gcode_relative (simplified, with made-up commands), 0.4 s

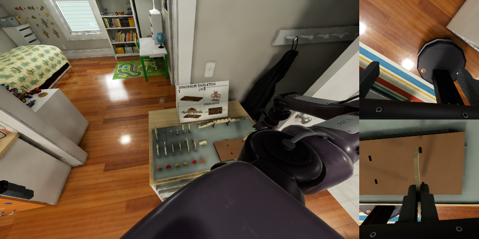R 132 -680 962, 7 12 -99, -49 -86 -14, 4. L 420 275 1220, 0 0 -100, 0 -100 0, 110. Base. Head -40 48. Camera 113 -53 1588, 51 -43 -75, -64 -77 0

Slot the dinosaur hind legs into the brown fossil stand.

T1 G91 G1 X-2.8 Y-2.0 Z-14.2 A0.2 B0.0 C-0.1 S0.0
T2 G91 G1 X0.4 Y0.0 Z-0.2
